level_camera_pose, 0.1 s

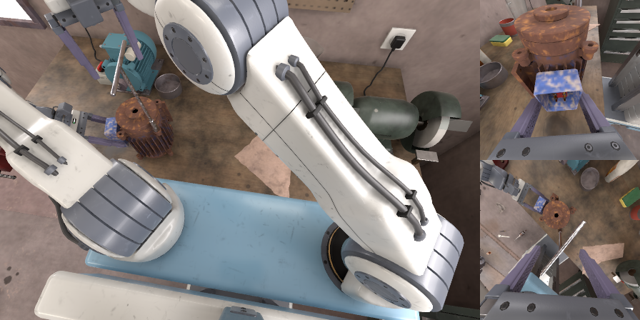R -246 324 374, -1 100 1, 82 0 57, 80. L -389 638 407, 79 60 11, 13 0 -99, 62. Camera 726, -1 90 44, 100 1 0
R438581343499600501582500557080 L403659352579560511513500401062

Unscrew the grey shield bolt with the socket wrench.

R438576343499600501598501520080 L403659352580560510512500401051
